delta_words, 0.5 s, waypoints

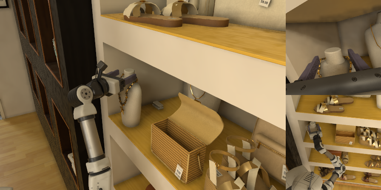R -72 321 871, 58 -3 81, 81 -1 -58, 76. Camera 555, 0 42 91, 100 0 0

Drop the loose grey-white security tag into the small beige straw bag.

R right 59 up 4 near 55 tipnear 5 tipright 2
